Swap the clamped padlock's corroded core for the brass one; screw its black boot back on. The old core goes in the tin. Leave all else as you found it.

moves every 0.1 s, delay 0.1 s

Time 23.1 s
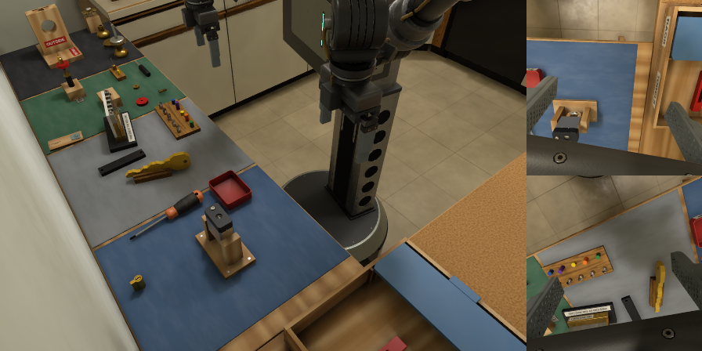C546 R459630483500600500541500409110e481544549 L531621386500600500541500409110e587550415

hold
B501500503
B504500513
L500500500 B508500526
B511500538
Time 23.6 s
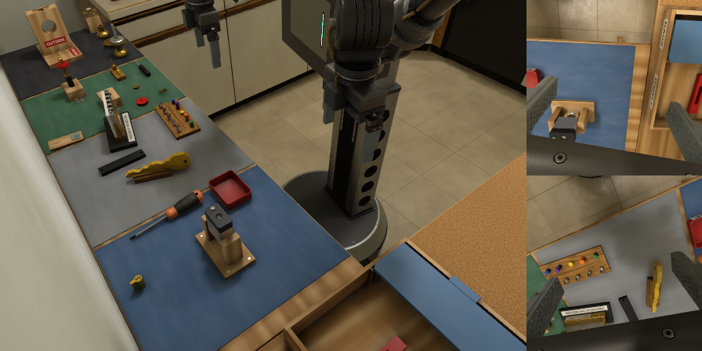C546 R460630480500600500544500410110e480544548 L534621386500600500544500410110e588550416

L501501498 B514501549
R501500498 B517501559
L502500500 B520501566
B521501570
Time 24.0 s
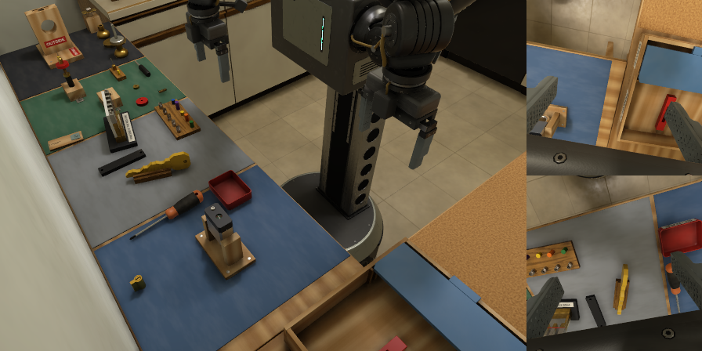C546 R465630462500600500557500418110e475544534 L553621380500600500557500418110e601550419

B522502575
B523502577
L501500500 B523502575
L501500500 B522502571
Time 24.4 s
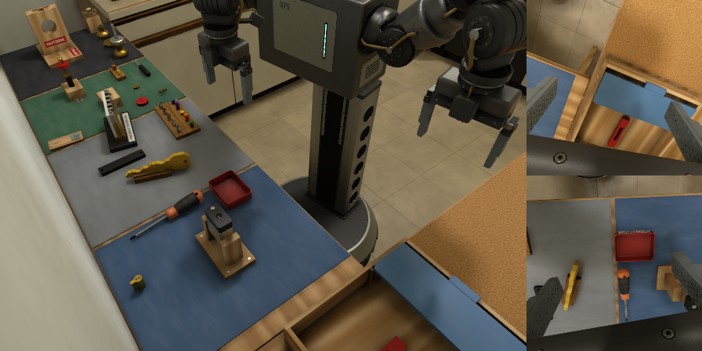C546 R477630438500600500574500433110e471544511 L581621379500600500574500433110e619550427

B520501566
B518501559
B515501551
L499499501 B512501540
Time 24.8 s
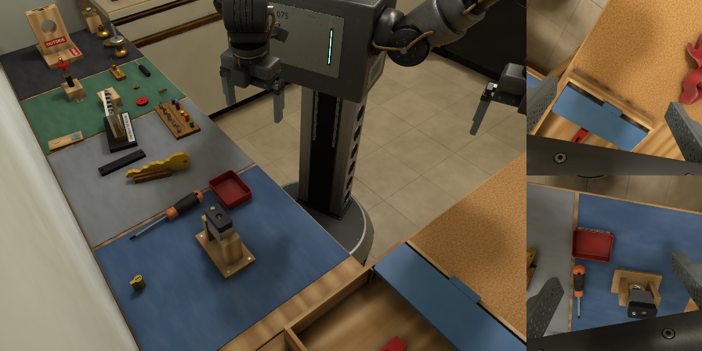C546 R490631422500600500585500447110e471544489 L603622381500600500585500447110e634550437

B508501528
B504500516
R498500502 L498499500 B505500505
B515500499
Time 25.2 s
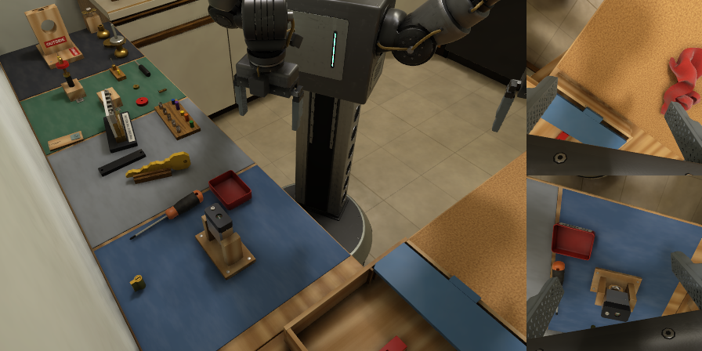C546 R498631414500600500589500455110e473544480 L614622384500600500589500455110e639550443

B530500498
R497502495 L497502495 B543500496
B550500495
B549500496
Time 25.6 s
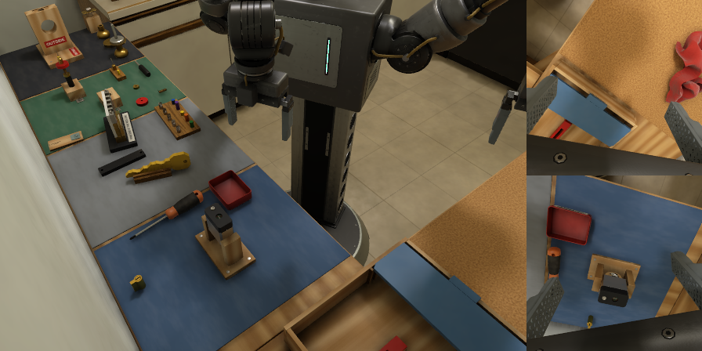C546 R491630403500600500589500455110e467544470 L607621372500600500589500455110e634550432

B541500497
B526500498
hold
hold
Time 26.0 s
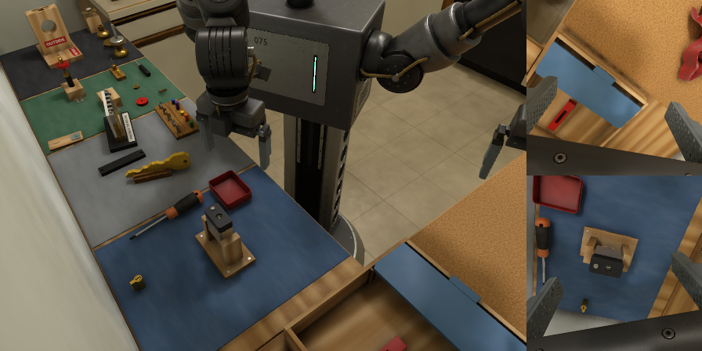C546 R482631388501600501589500454110e459544455 L598622356500600501589500454110e625550415

hold
hold
hold
hold
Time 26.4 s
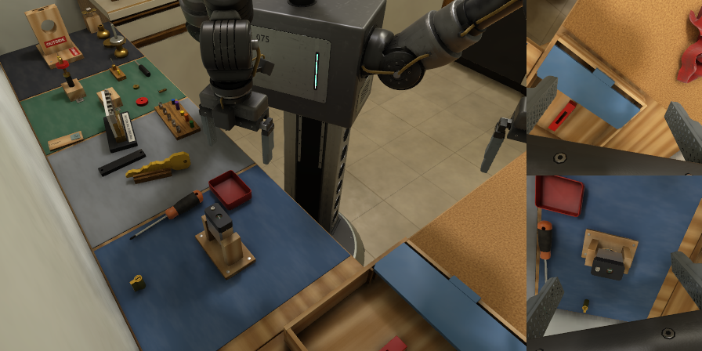C546 R483630390500600500589500454110e459544455 L599621359500600500589500454110e625550416

hold
hold
hold
hold
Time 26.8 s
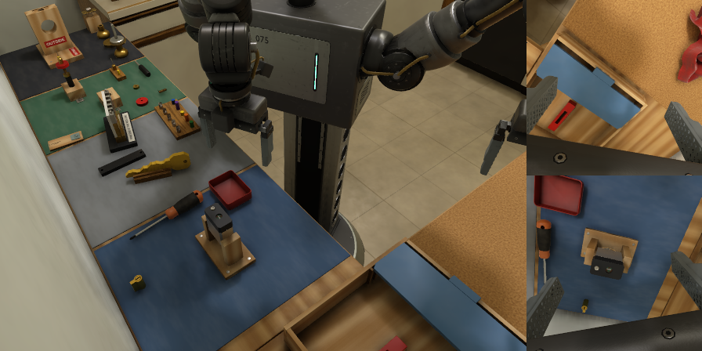C546 R483630390500600500589500454110e459544455 L599621358500600500589500454110e625550416

hold
hold
L499500501500500501500
L498499503500501503500
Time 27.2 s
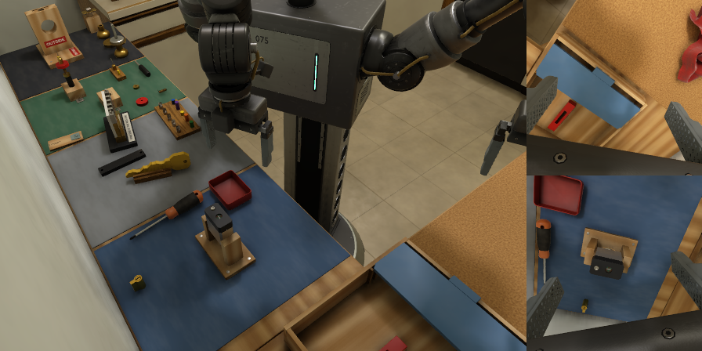C546 R483631389500600500589500454110e459544455 L599621358500600500589500454110e625550416

L497499504501502505500e506502506
L497499505501503507500e508502508
L495499506501503509500e511504511
L494498508501504512500e514506512
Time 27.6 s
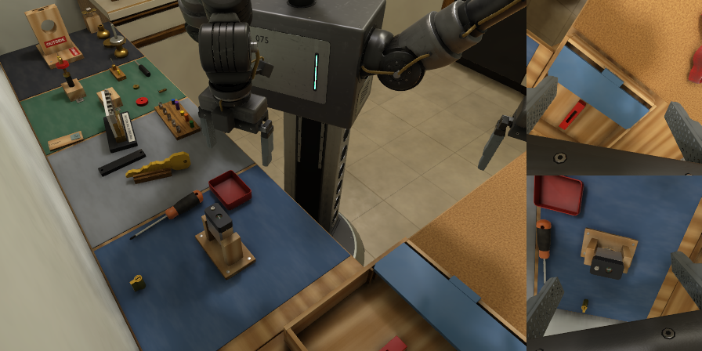C546 R483630389500600500589500454110e459544455 L598621359493600501588507452110e628551417

L492497510501506514500e516508513
L491495511501507515500e518509514
L491494513501508517500e519511515
L490493514501509519500e521514517
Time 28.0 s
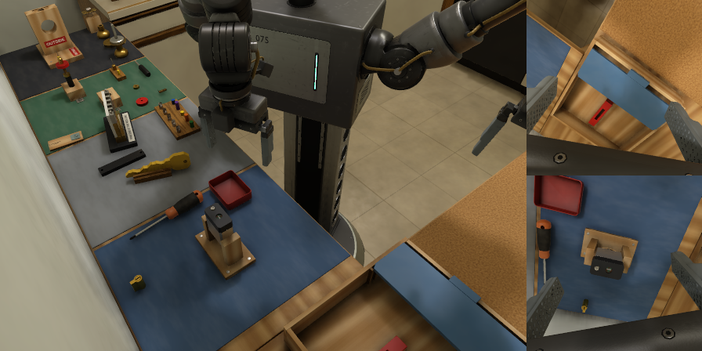C546 R483630389500600500589500454110e459544455 L594620364472596505579526445110e634554423

L489491516500511520500e522517517
L488489519500513522500e523519517
L489487522499515523500e523522517
L490485525498517524500e523525516
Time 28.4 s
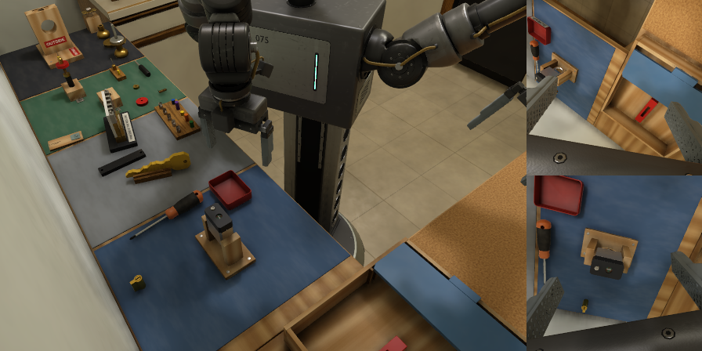C546 R483630389500600500589500454110e459544455 L590616371446583512558547433110e643560429

L492483527497520525500e523528515
L494483529496522527500e522531511
L494485530494526529500e524539504
L491490527492531532500e524549490
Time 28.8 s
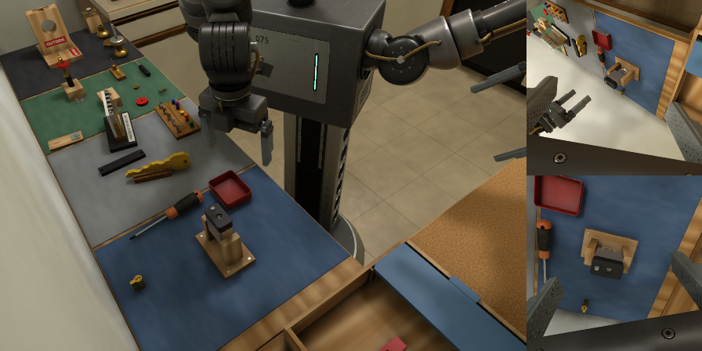C546 R483630389500600500589500454110e459544455 L587610381427564526522557421110e653572436

L487498520490533532500
L482504512489531530500
L479505508488529529500
L478504507488528530500
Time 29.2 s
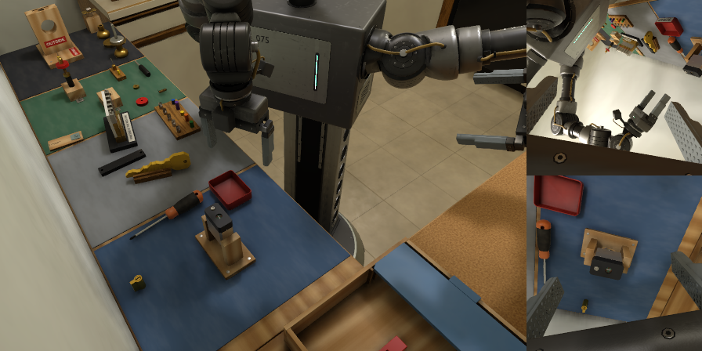C546 R483630389500600500589500454110e459544455 L583608390423534554461542418110e661593427

L476504504487525531500
L469506495485519533500
L459507482484509533500
L451508472483501531500e475534454
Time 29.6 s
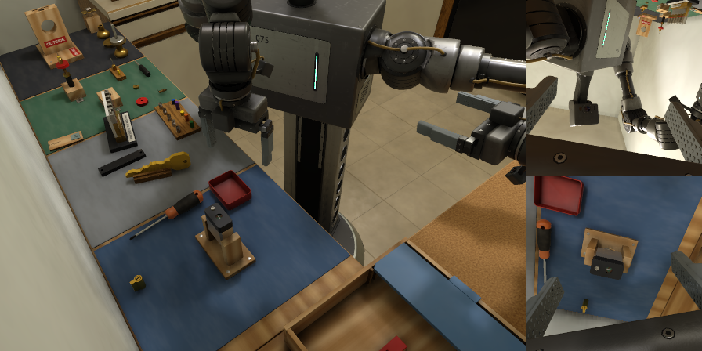C546 R483630389500600500589500454110e459544455 L570610390436513576423494437110e657614407

L444508470482498526500e469521454
L439507473480498522500
L437507478478498518500
L436509482475498515500
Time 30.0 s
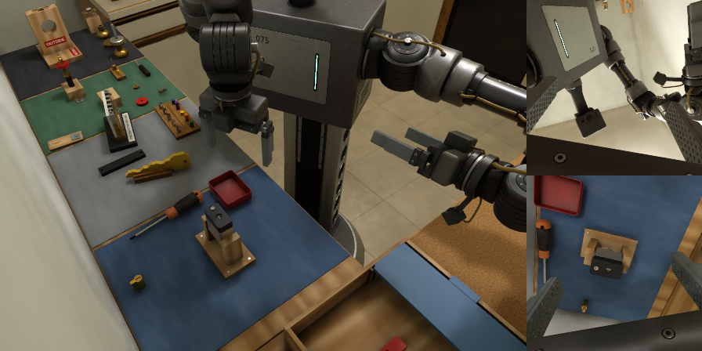C546 R483630389500600500589500454110e459544455 L546613379433507574433450444110e644624387

L436510486472500512500
L439511490469501509500e457473468
L442512492466503506500
L448513492463504504500
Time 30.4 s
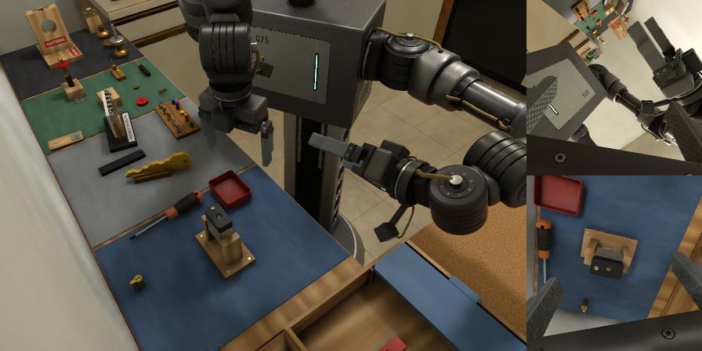C546 R483630389500600500589500454110e459544455 L523617375432521570443424468110e625619371

L454514492462506502500
L462514489461508499500
L470512486459510497500e459445498
L478509482459511495500
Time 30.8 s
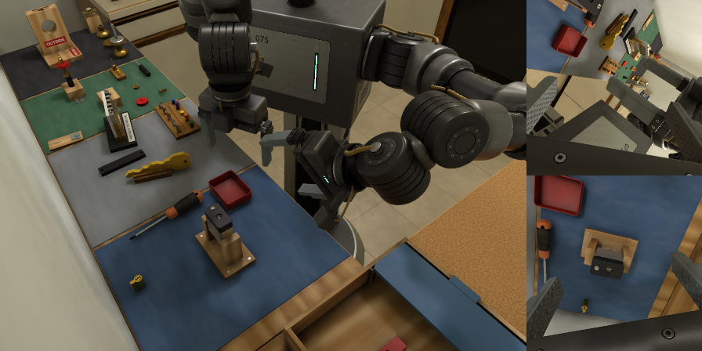C546 R483630389500600500589500454110e459544455 L502623372438557555447419524110e606601364

L486506480460511493500
L494502480463512491500
L503499483468512488500e473450520
L511498488475510486500e477451524
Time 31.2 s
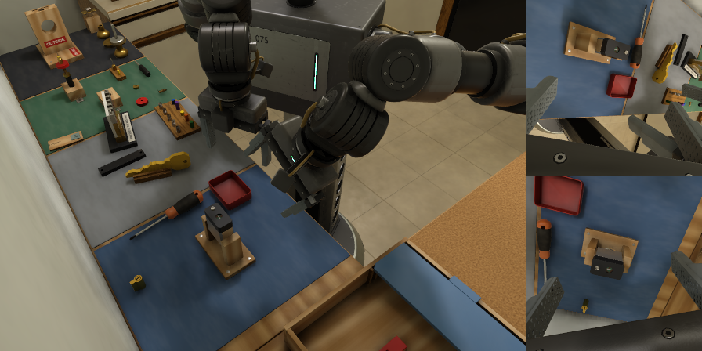C546 R483630389500600500589500454110e459544455 L496625365450582529450445567110e591580367

L517498495483508485500e483457526
L522498501489505485500e487463526
L525498504493502486500e491468526
L526497504495501487500e493472525
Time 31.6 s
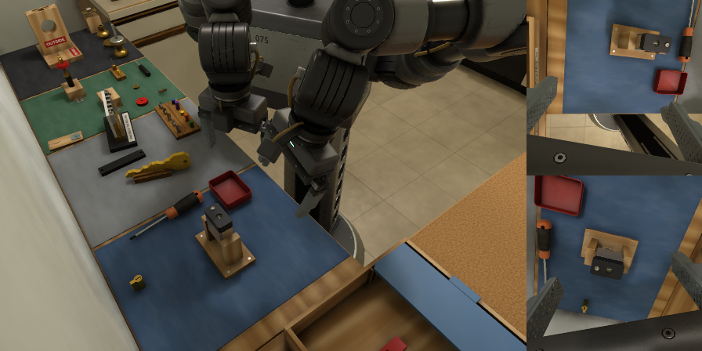C546 R483630389500600500589500454110e459544455 L504624362473596508451479585110e584561378

L526496503497500488500e493475524
L525495503497499489500e494477522
L522495502498498491500e496480521
L520494502498498492500e496483519
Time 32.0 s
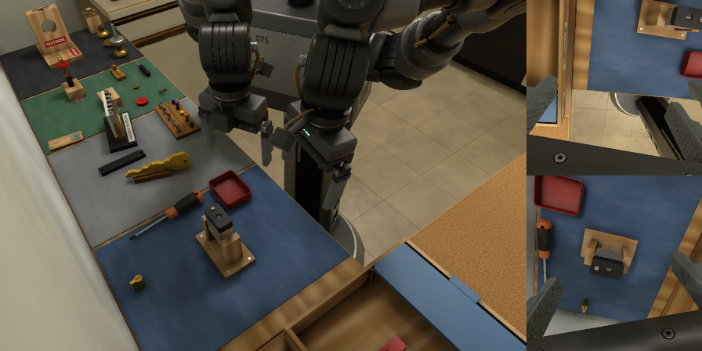C546 R483630389500600500589500454110e459544455 L513623364487599504449490585110e582551388

L518495502498498493500e497487517
L516495501498499494500e498489514
L512496501499499496500e498492511
L509496501500499497500e498494508
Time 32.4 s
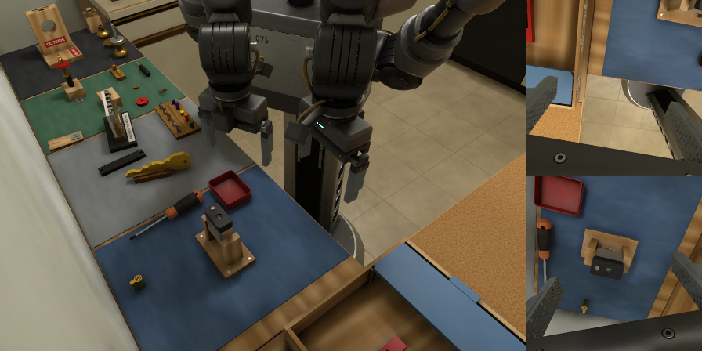C546 R483630389500600500589500454110e459544455 L521621364498600500446498584110e581545395

L505498500500499498500e499496506
L502499500e499498502
hold
hold
R489509507500502500460 L500500500500500500460
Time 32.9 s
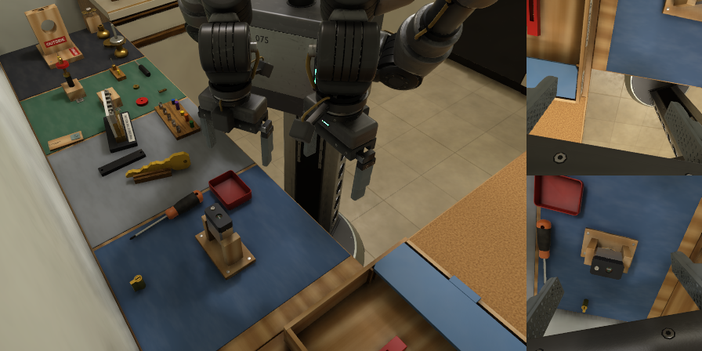C546 R483630389500600500589500454110e459544455 L523620364500600500445500584110e580543397

R475520516501506500460 L500500500500500500460
R461531525501511499460 L499500500500500500460
R452538530502515498461e446506501 L498500501500500500460
R448541533502517498500e434515498 L498499501500500500466
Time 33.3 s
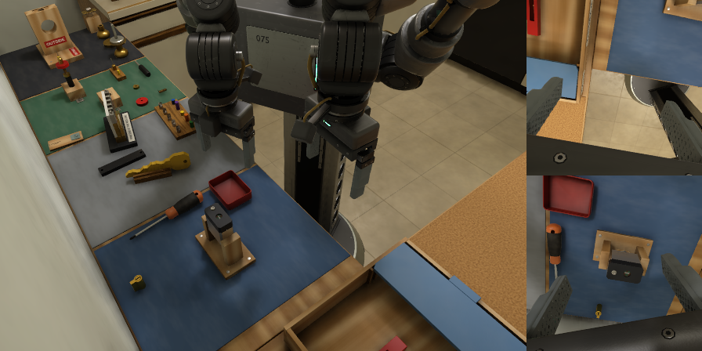C546 R474638395500600501585500447085e451544456 L524620364500600500445500584093e580543397

R449542532502518499500e430523497 L499499500
R454544529502517499500e433530495
R461546525502514499500e441535494
R473546518501510499500e455538489
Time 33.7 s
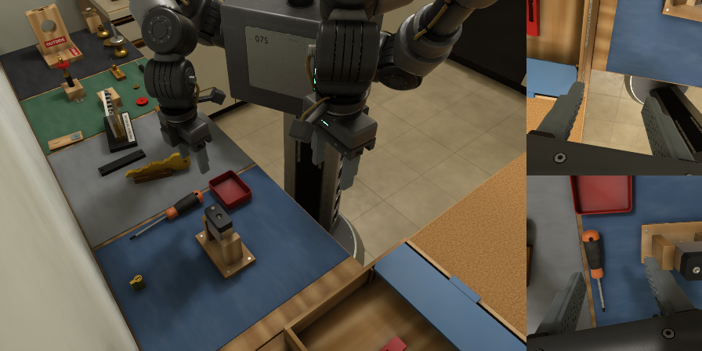C546 R454656408504600503569499428060e422552455 L523620364500600500445500584059e580543397

R485544510501506500500e469538484
R494536504
R499528501
R501517500
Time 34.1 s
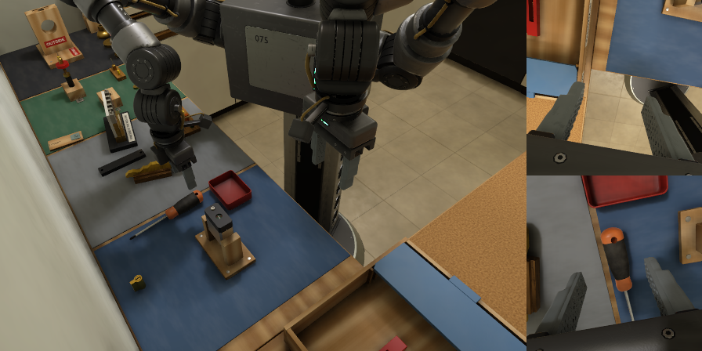C546 R445674414505600504561500421060e408567450 L523620364500600500445500584059e580543397

R501508500
R500502500 L500500501
hold
R500500500
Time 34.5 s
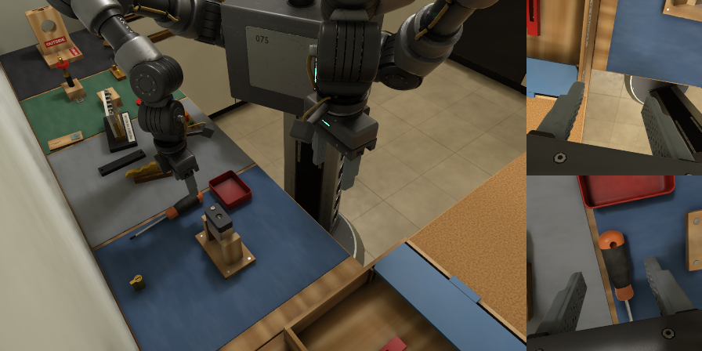C546 R446678414505600504561500421060e408571447 L523620364500600500445500584059e580543397

hold
hold
R497506497e494510497
R492513494e488519495
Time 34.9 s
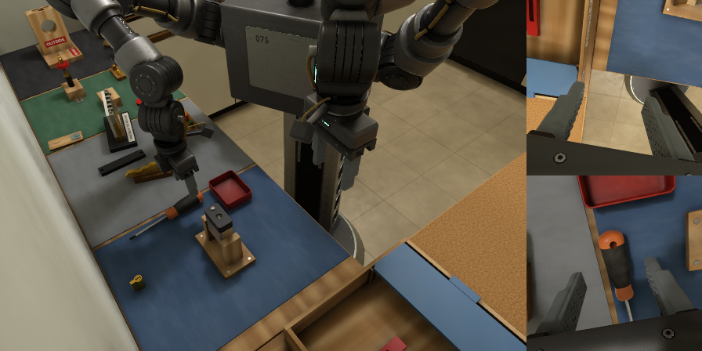C546 R446679413505600504562500421060e408571447 L523620364500600500445500584059e580543397

R488521491e488522493
R485525488
R485526488
R487524489
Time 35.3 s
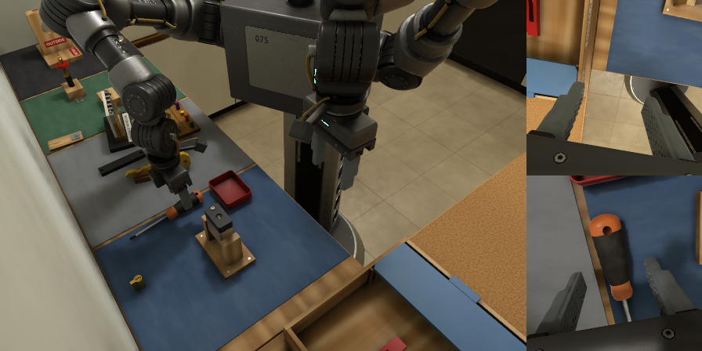C546 R440688409505600504561500421060e404579444 L523620364500600500445500584059e581543397

R490519492
R492514494
R495508496
R497504498
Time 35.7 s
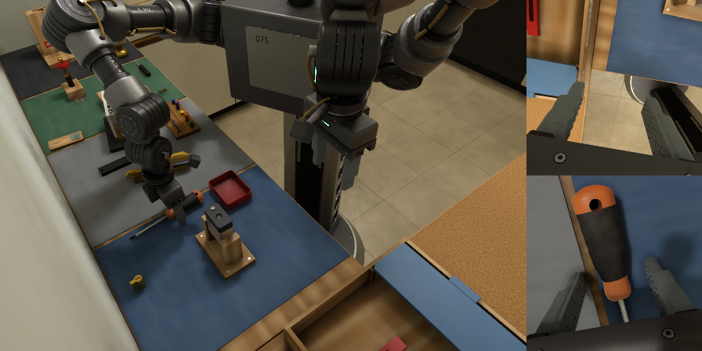C546 R436695406505600504561500421060e402586442 L523620364500600500445500584059e581543397

hold
R500500500
hold
R500500500
hold
R500500500500500500460
R500500500500500500460
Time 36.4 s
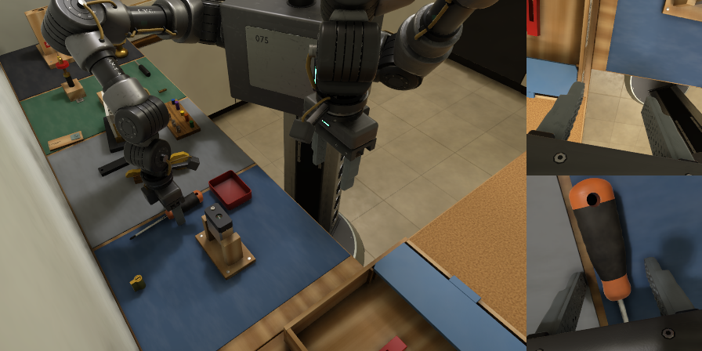C546 R436696406505600504561500421060e402587441 L523620364500600500445500584059e580543397

R500500500500500500460
hold
R500500500500500500460
R500500500500500500468
